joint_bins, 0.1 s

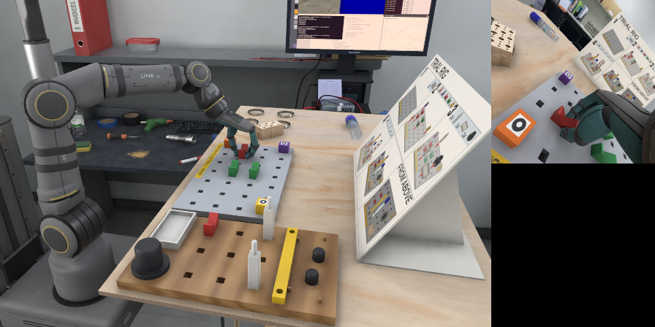R joints 7 -9 55 101 -24 60 60, 364 274 28, 2 3 -100, 100 -5 2, 16, tips 12 25 104, 17 52 105, 3 53 105. Torso joints 509. Base. Camera 576 -590 438, -21 87 -44, 97 23 -1

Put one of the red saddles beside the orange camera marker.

128 127 126 121 131 134 123 76 129 125 128 128 131 128 128 130 128 128 128 128 128
